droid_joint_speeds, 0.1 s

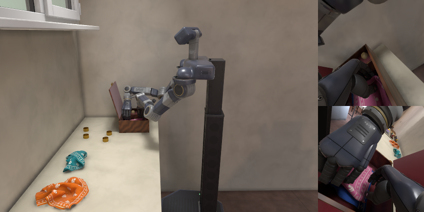R joints 40 55 -51 49 77 -98 -100, 527 -275 865, 0 1 -100, -14 99 1, 24, tips 15 27 125, 21 66 125, 4 66 126, -12 65 122, -28 68 110. L joints -34 53 -40 48 44 -58 -23, 411 -295 865, 0 -1 -100, -14 99 -1, 24, tips 15 -27 125, 21 -66 125, 4 -66 126, -13 -66 122, -28 -68 109. Torso joints 614. Base. Camera 71 1565 1542, 11 -95 -29, -99 -11 0

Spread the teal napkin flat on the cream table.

[0.00, 0.00, 0.00, 0.00, 0.00, 0.00, 0.00, 0.77, 0.000, 0.000, 0.000, 0.000, 0.000, 0.000, 0.000, 0.000, 0.000, 0.000, 0.000, 0.000, 0.000, 0.000, 0.000, 0.00, 0.00, 0.00, 0.00, 0.00, 0.00, 0.00, 0.77, 0.000, 0.000, 0.000, 0.000, 0.000, 0.000, 0.000, 0.000, 0.000, 0.000, 0.000, 0.000, 0.000, 0.000, 0.000, 0.000, 0.000, 0.000, 0.00]
